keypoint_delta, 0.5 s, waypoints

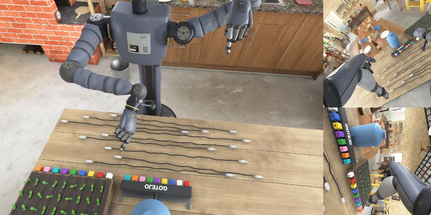R -182 746 405, -65 71 -28, 29 -11 -95, 72, tips 15 -12 123, 15 106 124, 6 43 74, -10 40 66, -21 39 60. L 245 405 620, 0 100 0, 14 0 99, 72, tips 15 12 123, 15 -106 124, 6 -43 74, -10 -40 66, -22 -39 60. Base. Camera 990, 0 79 61, 100 -1 0

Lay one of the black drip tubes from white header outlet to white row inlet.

R457569500556516583478533585t500500500i500500500m500500500r500500500l500499500 L506502496496501494499499502t500500500i500500500m500500500r500500500l500500501 B500500500
